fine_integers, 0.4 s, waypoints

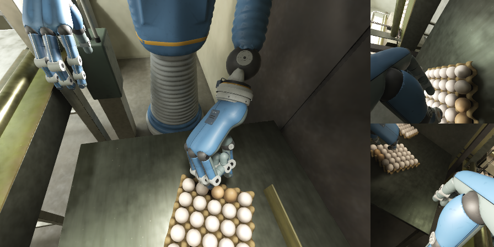R 590 -363 1153, 0 0 -100, 100 0 0, 154, tips 26 -17 196, 37 167 199, 7 168 200, -22 168 194. L 970 11 1002, 56 25 -79, -37 93 3, 20, tips 27 -43 198, 28 -107 200, 11 -71 117, -18 -65 106. Camera 1119 -128 1481, -59 13 -80, 17 99 3
59030,-36308,115267,-22180,-22178,14,15360,2632,-1732,19637,3711,16702,19851,696,16783,19960,-2207,16841,19372,96997,1053,100170,-4565,24546,1956,2007,2662,-4287,19785,2779,-10709,20007,1090,-7058,11740,-1840,-6475,10636

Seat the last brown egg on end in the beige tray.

59011,-36268,115292,-22184,-22187,-4,15360,2630,-1731,19637,3711,16702,19851,695,16783,19960,-2208,16840,19372,90124,-929,104148,-4606,24648,1998,1979,2681,-4285,19788,2730,-10711,19993,1081,-7037,11925,-1840,-6508,10597
